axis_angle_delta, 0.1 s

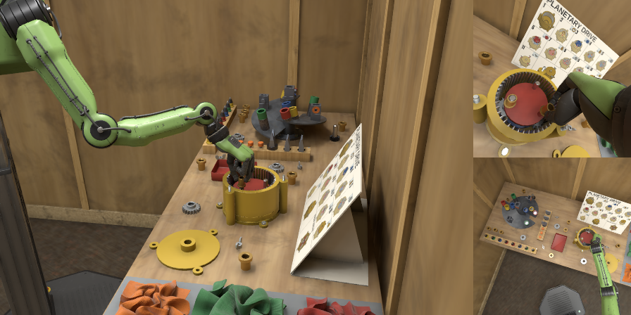R 555 -420 134, 0 0 -100, 69 -72 0, 6, tips 15 32 124, 16 61 125, 7 45 63, -10 44 55. Base. Camera 38 -1501 782, 38 82 -44, 90 -43 -2

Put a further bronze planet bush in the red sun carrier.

position: 0.0 0.0 -0.3; rotation: -0.07 0.10 0.99 0.5; gripper: 0.0; thumb: 0.1 0.9 -0.3; index: 0.2 -1.0 -0.2; ring: 0.0 0.0 0.0
base: 0.0 0.0 0.0
